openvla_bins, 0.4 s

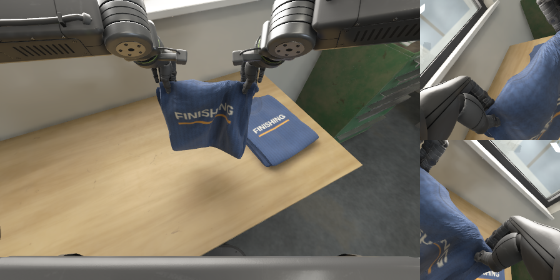R 94 -144 460, 0 58 82, -17 -81 57, 5, tips 21 22 105, 18 42 105, 4 38 105, -10 35 100, -23 40 92. L -101 -144 460, -1 58 82, -12 81 -58, 6, tips 9 -22 104, 18 -41 105, 3 -41 107, -11 -40 103, -23 -40 92. Base. Head 0 54. Camera 1428, 0 -58 -82

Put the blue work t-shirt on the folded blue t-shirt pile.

126 128 128 128 128 128 0 128 128 128 128 128 128 128 128 128 128 128 128 128 128 128 126 128 128 128 128 128 0 128 128 128 128 128 128 128 128 128 128 128 128 128 128 128 128 119 130 128 128
